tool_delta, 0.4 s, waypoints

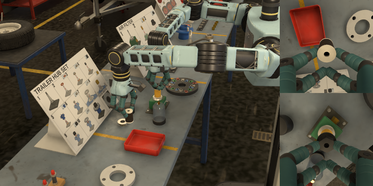R 51 780 1422, 0 100 0, 95 0 32, 18, tips 19 -16 130, 19 17 130, -19 5 126, -19 -5 126. L -87 713 1126, 0 100 0, -49 0 -87, 22, tips 18 19 131, 19 -19 130, -19 -5 125, -19 5 125. Base. Camera 904, -2 50 87, 100 4 0

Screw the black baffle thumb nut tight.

R501498499500500514485t500521491i500469484m500483490r500517490 L500499499500500500485t500474488i502536480m500519487r500481487 B500500500
